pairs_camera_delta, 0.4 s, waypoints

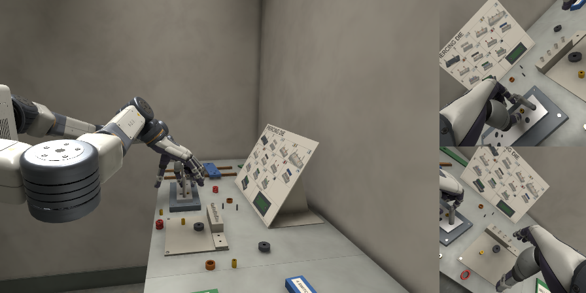R -116 101 772, 0 98 22, 97 -6 24, 96, tips 15 -12 123, 21 106 124, 4 106 125, -13 107 122, -28 104 102. L -119 138 1011, 4 98 22, -100 4 2, 12, tips 15 -28 125, 15 -66 126, 6 -44 73, -10 -40 66, -21 -39 60. Base. Camera 1209, 0 -98 -22

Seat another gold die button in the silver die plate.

R: position x=+0 y=+1 z=+0 thumb thumb_x=+0 thumb_y=+0 thumb_z=+0 index index_x=+0 index_y=+0 index_z=+0 ring ring_x=+0 ring_y=+0 ring_z=+0 little little_x=+0 little_y=+0 little_z=+0 | L: position x=-11 y=-73 z=-31 rotation rx=-3.3 ry=+2.5 rz=+0.8 grip=-1 thumb thumb_x=+0 thumb_y=+0 thumb_z=+0 index index_x=-1 index_y=+1 index_z=+0 middle middle_x=+0 middle_y=+0 middle_z=+2 ring ring_x=+0 ring_y=+0 ring_z=+0 little little_x=+0 little_y=+0 little_z=+0 | base forward=+0 left=+0 turn_left=+0.0
